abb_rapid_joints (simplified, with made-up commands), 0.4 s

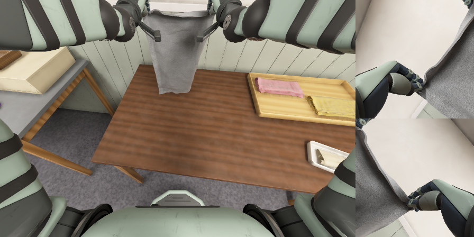R joints 154 10 26 93 14 29 -21, 683 -112 468, 82 0 -58, 57 18 80, 0, tips 13 35 106, 19 47 107, 1 42 105, -10 38 102. L joints 156 1 16 92 9 28 -12, 687 110 468, 82 -1 -57, -56 17 -81, 0, tips 13 -32 105, 19 -43 106, 4 -43 106, -10 -39 102. Torso joints 701. Base. Head 0 55. Camera 129 2 623, 57 0 -82, 0 -100 0
T_ROB_R: MoveAbsJ [154.1,9.8,25.6,93.0,14.0,28.6,-21.2], v10, fine, tool0;
T_ROB_R: g_MoveTo 0.0;
T_ROB_R: Set_thumb [13.4,34.7,105.6];
T_ROB_R: Set_index [19.0,46.6,106.8];
T_ROB_R: Set_middle [1.2,42.3,105.1];
T_ROB_R: Set_ring [-10.2,38.0,102.0];
T_ROB_L: MoveAbsJ [156.2,1.2,16.5,92.1,9.0,27.6,-11.7], v10, fine, tool0;
T_ROB_L: g_MoveTo 0.0;
T_ROB_L: Set_thumb [12.8,-32.0,104.8];
T_ROB_L: Set_index [18.7,-42.5,105.6];
T_ROB_L: Set_middle [3.8,-42.9,105.5];
T_ROB_L: Set_ring [-10.3,-38.5,102.5];
Set_torso [701.4];
Set_base [0.0,0.0,0.0];
Set_head [0.1,55.1];

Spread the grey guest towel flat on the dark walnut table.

T_ROB_R: MoveAbsJ [153.6,9.3,25.8,92.4,14.3,28.4,-21.0], v500, fine, tool0;
T_ROB_R: Set_thumb [17.4,72.4,83.2];
T_ROB_R: Set_index [14.9,21.2,94.5];
T_ROB_R: Set_middle [3.9,32.5,99.0];
T_ROB_R: Set_ring [-10.1,37.9,102.0];
T_ROB_L: MoveAbsJ [155.8,1.5,16.2,91.9,8.6,27.6,-11.9], v500, fine, tool0;
T_ROB_L: Set_thumb [17.6,-67.4,84.4];
T_ROB_L: Set_index [14.5,-20.2,93.3];
T_ROB_L: Set_middle [4.2,-32.4,99.5];
T_ROB_L: Set_ring [-10.3,-39.1,102.4];
Set_base [-48.8,-97.2,-4.6];
